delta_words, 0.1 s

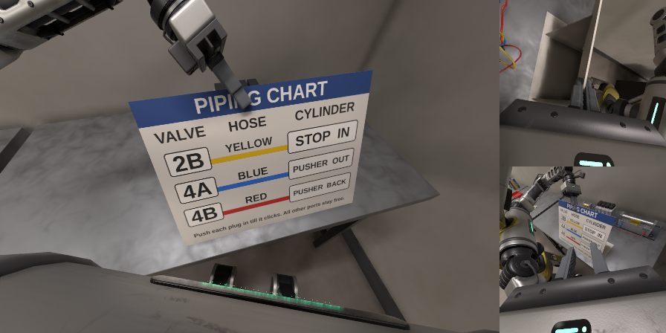R 362 4 92, -78 47 42, 47 0 88, 28. L -12 158 257, 59 75 -30, 21 -50 -84, 3. Base. Head 8 53. Camera 405, 0 80 60, 100 0 0

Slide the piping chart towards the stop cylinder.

R right 0 L left 45 near 3 tipaway 0 close 3
